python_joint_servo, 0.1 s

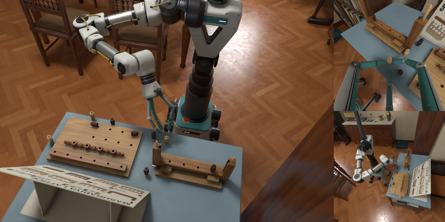R joints 62 71 -58 128 -109 58 -44, 518 -140 870, 48 41 -77, 26 -91 -32, 32, tips 0 -22 199, 19 11 200, -19 11 199. Torso joints 261. Base. Camera 1143 -53 1758, -63 -8 -77, -18 98 5
arm.servo_j([1.089, 1.239, -1.006, 2.230, -1.898, 1.015, -0.772])
arm.gripper.move(0.032)
arm.move_thumb(0.000, -0.022, 0.199)
arm.move_index(0.019, 0.011, 0.200)
arm.move_middle(-0.019, 0.011, 0.199)
torso.move(0.261)
base.move(0.000, 0.000, 0.000)

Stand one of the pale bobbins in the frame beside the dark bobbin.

arm.servo_j([1.076, 1.238, -1.012, 2.226, -1.916, 1.002, -0.765])
arm.move_thumb(0.000, -0.021, 0.199)
